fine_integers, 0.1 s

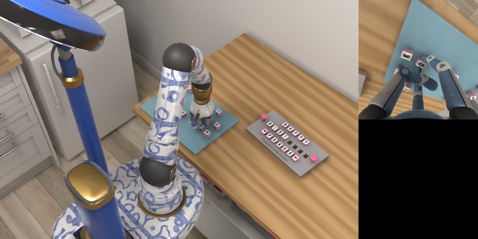R 405 172 41, -1 -1 -100, 2 100 -1, 25, tips 0 29 102, 15 8 151, -15 7 151. Base. Camera -415 -717 1513, 40 50 -76, 75 -66 -5
40514,17159,4083,-301,-31351,81,2527,0,2874,10213,1496,752,15071,-1474,724,15068,0,0,0

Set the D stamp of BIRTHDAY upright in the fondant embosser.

40535,17071,6658,-301,-31345,94,1058,0,2819,10155,731,744,14859,-719,650,14848,10,-2,0
